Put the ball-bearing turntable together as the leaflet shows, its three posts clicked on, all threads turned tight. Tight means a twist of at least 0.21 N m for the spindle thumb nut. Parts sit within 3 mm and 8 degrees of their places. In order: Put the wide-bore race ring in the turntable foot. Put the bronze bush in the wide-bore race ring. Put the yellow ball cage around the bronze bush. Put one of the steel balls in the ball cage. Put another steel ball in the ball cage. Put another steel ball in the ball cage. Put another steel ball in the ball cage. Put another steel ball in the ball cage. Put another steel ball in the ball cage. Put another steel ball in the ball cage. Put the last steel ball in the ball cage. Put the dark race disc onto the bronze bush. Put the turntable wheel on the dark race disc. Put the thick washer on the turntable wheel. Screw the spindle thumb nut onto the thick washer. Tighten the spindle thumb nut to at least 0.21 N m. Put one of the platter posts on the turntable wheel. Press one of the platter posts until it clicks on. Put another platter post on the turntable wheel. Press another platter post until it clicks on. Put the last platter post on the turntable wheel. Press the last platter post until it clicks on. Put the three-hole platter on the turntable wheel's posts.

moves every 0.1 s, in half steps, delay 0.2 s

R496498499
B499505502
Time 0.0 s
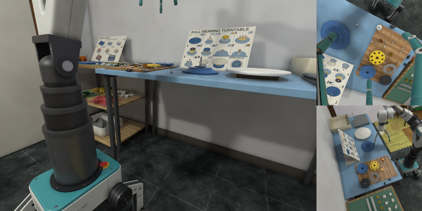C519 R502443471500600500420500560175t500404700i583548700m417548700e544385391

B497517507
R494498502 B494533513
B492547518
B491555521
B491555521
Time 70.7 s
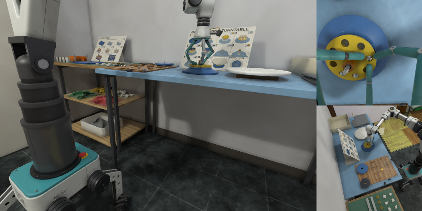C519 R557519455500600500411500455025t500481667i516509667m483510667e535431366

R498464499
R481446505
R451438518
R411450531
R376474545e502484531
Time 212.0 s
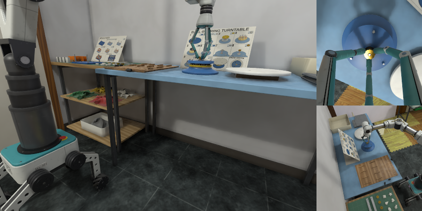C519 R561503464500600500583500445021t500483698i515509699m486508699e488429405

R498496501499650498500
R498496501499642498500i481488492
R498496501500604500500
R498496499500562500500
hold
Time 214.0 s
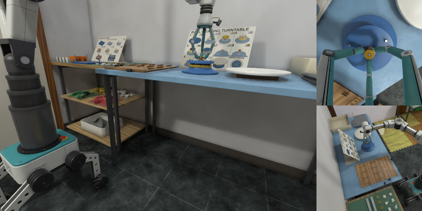C519 R561503465500600500472500404031t500478699i520511699m481511699e488429406

R496496499500424500500
R496496499500392500500m499500500e498500507
R496496499502378499500
R496496499502372499500
R496496499500372500500
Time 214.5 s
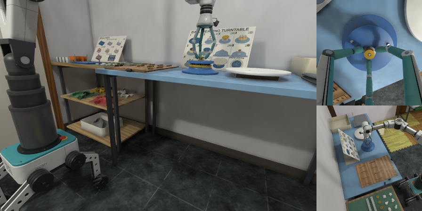C519 R561503465500600500502500400035t500476699i521511699m479512699e488429406

R496498499499370498500e503502512
R498496499499376498500
R496496499500408500500
hold
hold
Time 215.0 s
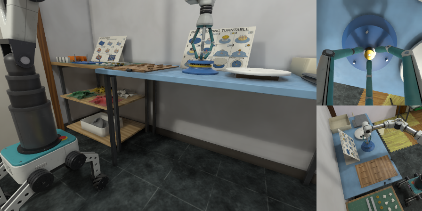C519 R561503465500600500577500436035t500476700i521511699m479512699e488429405

hold
hold
hold
Rt500503500i498499500m502499500
Rt500508500i494497500m507496500
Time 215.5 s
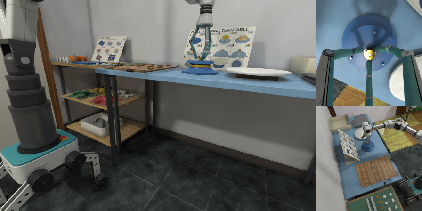C519 R561503465500600500590500456035t500476700i521511699m479512699e488429406

Rt500512500i490495500m510495500
Rt500501500i499500500m501500500
Rt500504498i494497498m506497498
Rt500510495i486492494m514492494
Rt500516494i480488492m520488492
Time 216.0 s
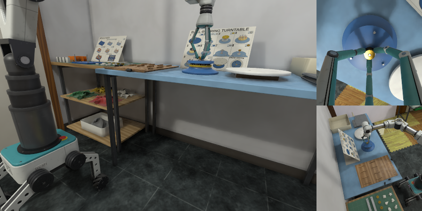C519 R561503465500600500590500456025t500482700i517510700m483510700e488429406

R498496499500510500500
R498496499500520500500
R498494499500528500500i481491492
R496494499499530498500
R496496499499532498500i480492493
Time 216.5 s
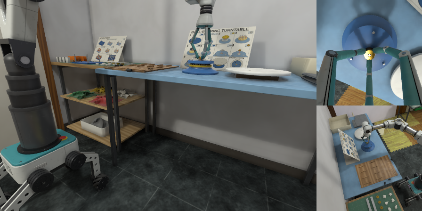C519 R561503465500600500587500450021t500484698i515507699m485509699e488429406

R496496499499532498500
R497496497500532500500
R497494497500532500500
R497494497502532499500
R495496497502532499500
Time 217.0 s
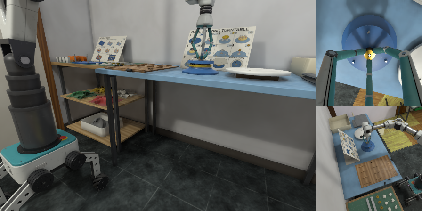C519 R561503465500600500574500433021t500484698i515508699m485509699e488429406

R495496497500532500500
R496496499500532500500e502494516
R496494499500532500500
R496494499500532500500
R495494497500532500500t500513496i480493493m519488492
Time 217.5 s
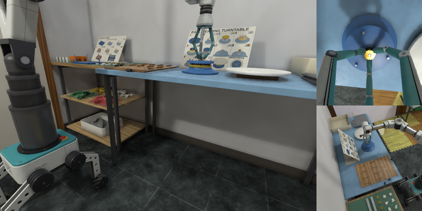C519 R561504465500600500558500419021t500484698i515508699m485509699e488429406

R495496497500532500500
R495496497500532500500
R495496497500532500500
R495494497500532500500
R496494499500532500500
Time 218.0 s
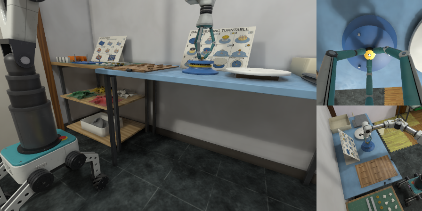C519 R561503465500600500540500408021t500484698i515508699m485509699e488428406

R495494497500534500500
R495496497500534500500i479493492m518487492
R495496497500532500500
R495494497500532500500
R495494497500532500500
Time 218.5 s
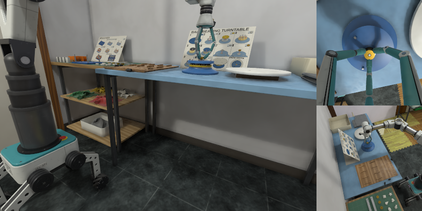C519 R561503465500600500518500402021t500484698i515508699m485508699e488429406

R496494499500530500500
R494494500499522498500
hold
hold
R495494497500502500500m519489492
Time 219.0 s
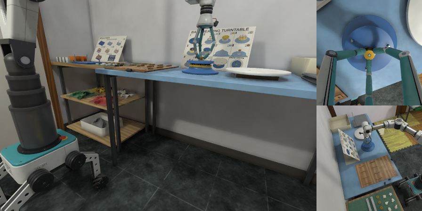C519 R561504465500600500499500400021t500484698i515508698m484508699e488429406

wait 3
Rt500510497i485495495m515492494
Rt500503499i495498498m505497498
Rt500499500i501500500m499500500
Rt500499500i501501500m499501500
Rt500499500i501501500m498501500
Rt500498500i501502500m498501500
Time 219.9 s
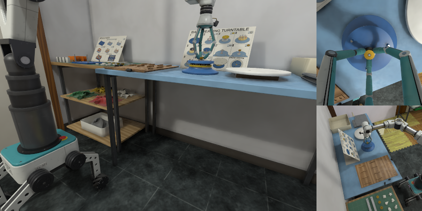C519 R561503465500600500498500400024t500482699i516508699m483509699e488429405

Rt500497500i502502500m497502500
hold
Rt500498500i502501500
Rt500498500i502501500m499501500
R496498501500492500500
R496498499500454500500
R496496499500410500500t500499501i501501501e501498512
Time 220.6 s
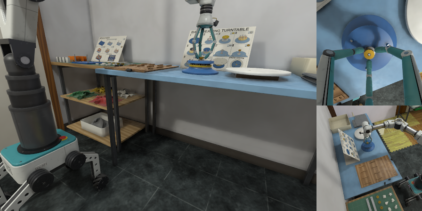C519 R561503464500600500498500400033t500477699i520511699m480511699e488429405

R496496499500374500500
R496496499500356500500
R496496501500348500500
R496498499500346500500e501500512
R496496499500346500500
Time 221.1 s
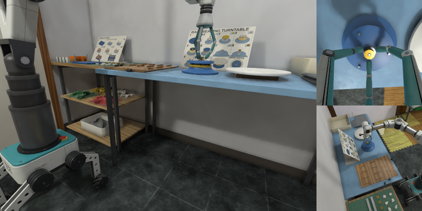C519 R561503465500600500551500414036t500476700i521512700m479512699e488429406

R496496499500346500500
R496496499500346500500
R496498499500346500500
R497496497500346500500e501502510
R496496499500346500500
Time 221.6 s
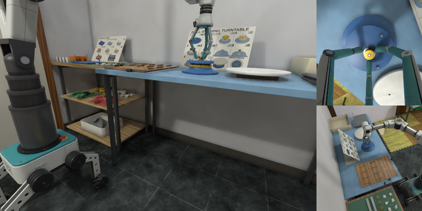C519 R561503465500600500600500500036t500476700i521512700m479512699e488429406

R496496499500346500500
R496496499500346500500
R496498499500346500500e501504510
R496496499500348500500
R496496499500348500500
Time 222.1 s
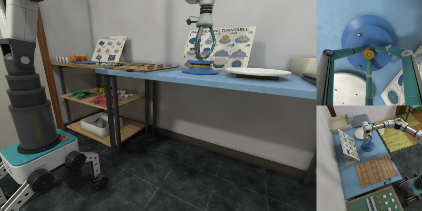C519 R561503465500600500551500586036t500476700i521512700m479512699e488430406

R496496499499346498500e503500512
R498496499499346498500
R498496499500346500500
R496496499500346500500
R496498499500346500500e501502510
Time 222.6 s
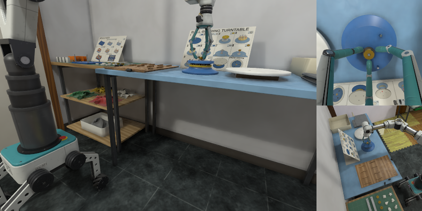C519 R561503465500600500453500588036t500476700i521512700m479512699e488430405

R496496499500346500500
R496496499499354498500
R496496501500392500500
R496496499500436500500
hold
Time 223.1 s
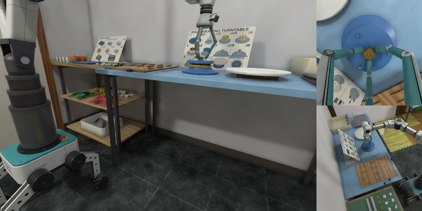C519 R561503464500600500400500505036t500476700i521512700m479512699e488430406

R496496499
hold
hold
Rt500504500i497498500m502499501
Rt500509500i492495500m506497501
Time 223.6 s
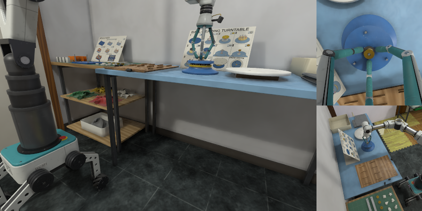C519 R561503465500600500403500477036t500476700i521512700m479512699e488430406

Rt500512500i489494500m510495501
Rt500504498i495497498m505497498
Rt500510496i488493495m511494495
Rt500518492i478487489m521488490
R496496499500508500500t500516495i481489492m517490493
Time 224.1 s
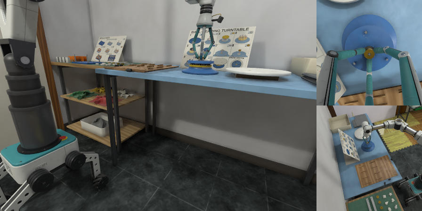C519 R561503465500600500403500477024t500482700i516509700m485509700e488430406

R496494499500546500500t500515495
R496494499500588500500t500514495m516491493e498500509
R496494499499624498500i482489492
R495494497499640498500
R495494497500646500500e498498507
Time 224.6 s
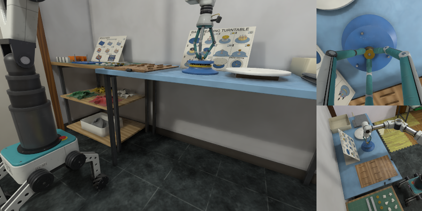C519 R561504465500600500400500503021t500483699i515509699m486508699e488430406

R495494497502648499500
R496494499502650499500t500516495i481488492m518491493
R494494500500650500500t500518494i478486490m521489491e502500514
R494494500500650500500t500514495i483488492m517492493
R494494500500650500500
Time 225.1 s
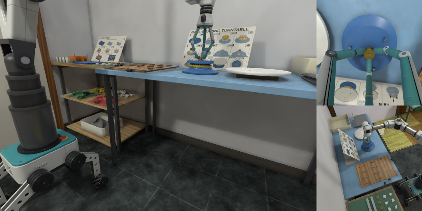C519 R561504465500600500447500585021t500483699i515509699m486508699e488430405

R494494500500650500500t500516494i480487491m519490492e499496511
R494494500500650500500t500519494i476486490m522488491
R494494502500650500500t500521493i473484488m524485489
R494494502500650500500t500520493
R494494502502650499500m523485489e501498510
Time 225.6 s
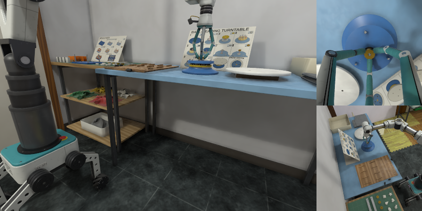C519 R561504464500600500544500590021t500483698i516508699m487509698e488429405

R494494502502644499500i472486488m521484490
R494494502502620499500i471490488m520481490
R496494499500592500500t500520493i470495489m518477490
R496494501500568500500i470499489m516474489
R496496499500498500500i469500489m515472489
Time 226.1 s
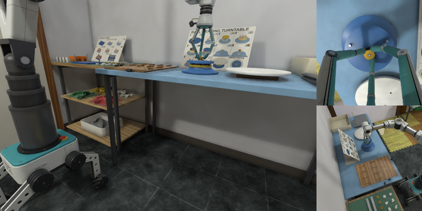C519 R561504464500600500598500519020t500484698i516500698m491514698e488429405

Ri468501489m514470489
Ri468502489m514469489
hold
Rt501520493i469502489m516469488
hold
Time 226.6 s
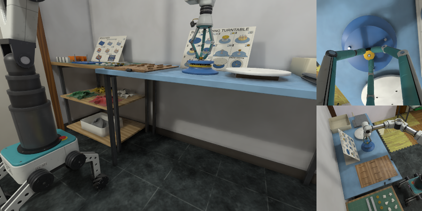C519 R561504465500600500599500514020t500484698i515503698m488513699e488430405

R495496497500508500500t501519493i468503488m515468487
R497496497500518500500
R496496499500500500500
Rt501519493i469503488m518469487
hold
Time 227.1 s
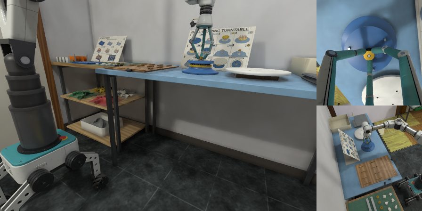C519 R561504465500600500599500511020t500484698i514505698m484510699e488430405

hold
R496496495t501518494i470503489m520470487
Rt500514496i480496493m519483492
Rt500505499i492501498m506492498
Rt500499500i500501500m499500500
Rt500499500i500501500m498500500
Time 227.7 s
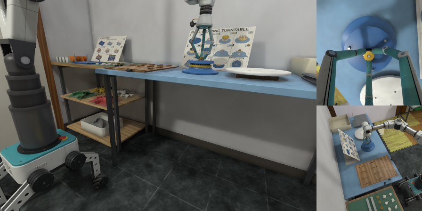C519 R561504465500600500599500516020t500485698i513506698m483509699e488430406

Rt500498500i500502500m498500500
Rt500498500i500502500m498501500
Rt500496500i501503500m497501500
Rt500498500i501503499m498501500
hold
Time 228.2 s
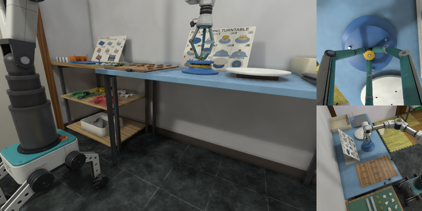C519 R561504465500600500599500515027t500481698i517506699m480511699e488430405

Ri500502499
R496494501i499500500
R496480501
R496464499i501500501
R496454499i501500500
R496454499t500498500i502501500
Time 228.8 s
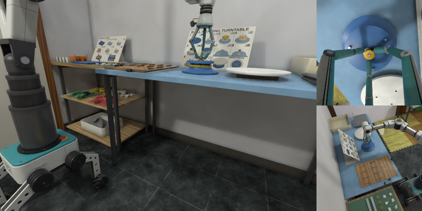C519 R561503465500600500599500515030t500480698i517509698m479512699e488430406

R496466499t500497501i502502501
Rt500497501i503502501
R496488499t500498501i502502501
hold
Rt500499500
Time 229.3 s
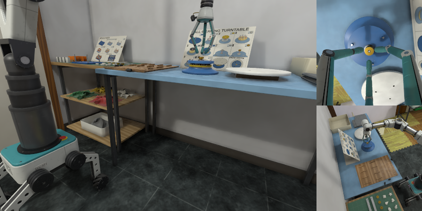C519 R561496465500600500599500515035t500477699i520511699m479512699e488428406

hold
R492498502t500502500i498499500m502500500
R469500515499506498500t500505499i495497499m506497499
R441504533499514498500t500501500i499500500m501499500
R400508557501524496500e497506468
R369512574501532496500e498504471
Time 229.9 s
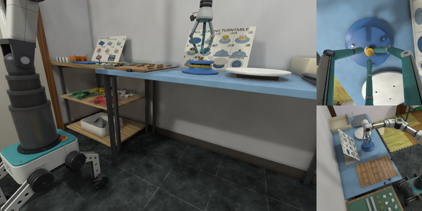C519 R559496466500600500599500513029t500479699i518510699m482510699e488428405

R346514589501536496500e495500476
R337516593501540496500
R334516596501540496500
R332518597501540498500
R332518597499540498500e507500546
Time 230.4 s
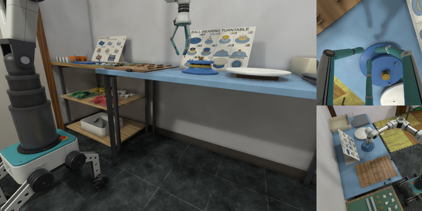C519 R534499481504600499600496492032t500477699i519511699m481511699e487428399

R334518596499542498500e506492560
R334516596499542496500e506490581
R334516598499542496500e504492595
R334518596499542496500e500492604
R334518598499542496500e495494616
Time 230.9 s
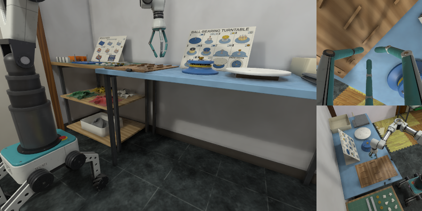C519 R502503500507600497593493465032t500477699i519511699m481511699e488428408

R334518596499542496500e487490626
R341516592499540496500e480492630
R375512572499532498500
R415508546500522500500
R449504527500512500500
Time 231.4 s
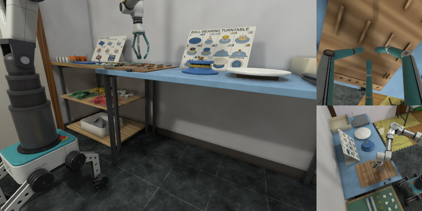C519 R471507519509599494580489441032t500477699i519511699m481511699e487425432

R466502518500508500500
R471500516500506500500
R471500516500506500500
R471500514500506500500
R471500514500506500500
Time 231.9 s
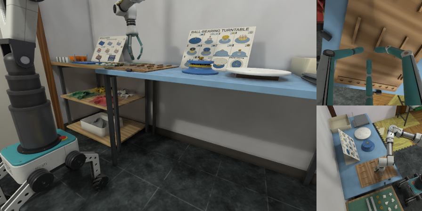C519 R461508524509599493574489434032t500477699i519511699m481511699e484425443

R471500516500506500500
R464502518e486482533
R452506522498502501500e466412549
R460504520498504501500
R462500521499512498500e404300572
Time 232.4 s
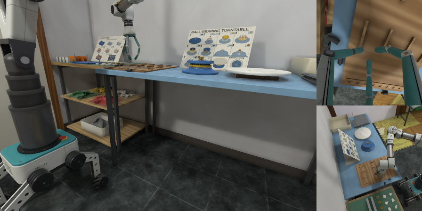C519 R455509528508599492572489432032t500477699i519511699m481511699e483425448

R456502527499518498500e361282591
R444500538501522496500e321282616
R438496546500526494500e310332615
R430500548501526496500e328400604
R429506549499524498500e347444592
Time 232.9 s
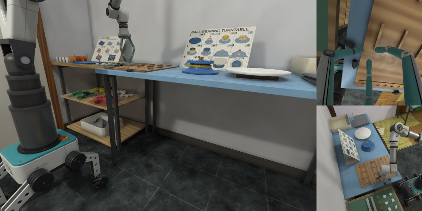C519 R445511533508599490567487427032t500477699i520511699m481511699e464393464

R437506541499518498500e381472573
R450504529499512498500e418488550
R469500515e458498526
hold
hold
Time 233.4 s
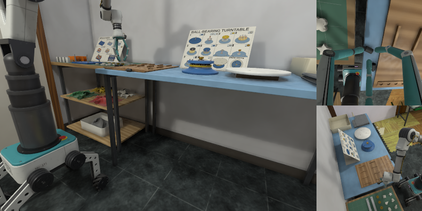C519 R433512541508599488556486418032t500477699i520511699m481511699e435379480

hold
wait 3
R498500501
R499500498
hold
hold
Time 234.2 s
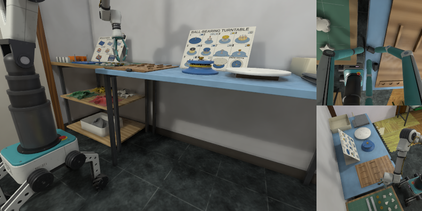C519 R432512542508599488556486418032t500477699i520511699m481511699e433378482

hold
R498512499
R498528499e497518518
R499538498
R500536500
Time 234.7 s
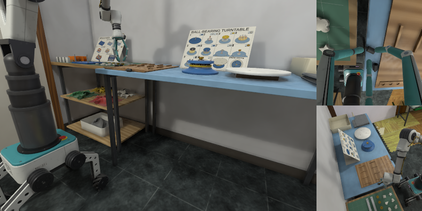C519 R432513542508599488556486418032t500477699i520511699m481511699e433379482

R501532498499500502500
R501526498
R501518498
hold
hold
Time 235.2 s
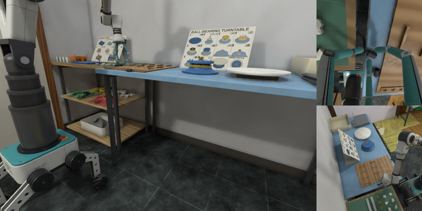C519 R433520541507599487556486418032t500477699i520511699m481511699e433382485

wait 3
Rt500503500i496497501m505498501
hold
Ri495497500m505497500
Ri494497499m507496499
Ri494497499
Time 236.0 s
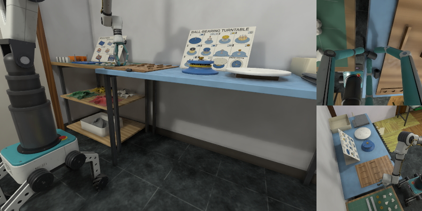C519 R433521541507599487556486418026t500479699i517509700m484509700e434383485

Ri494497499m506497499
Ri494498500m507497499
Ri494498500m508497499
Ri493498499m509498498
Rt500501501i490498498m511497497
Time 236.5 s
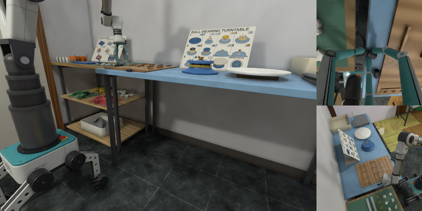C519 R433521541507599487556486418021t500480699i514507700m487507700e434383485

Ri488498497
Rt500502501m511498497
hold
hold
R498488499
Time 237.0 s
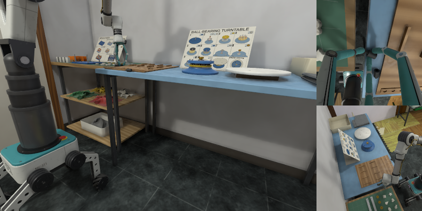C519 R433521541507599488556486418020t500480701i513507701m488506701e434383485

R497476497501500498500
R502458493504500499500
R511440489509500502500
R533432476525502514500e573454405
R553430467543502527500e636466346
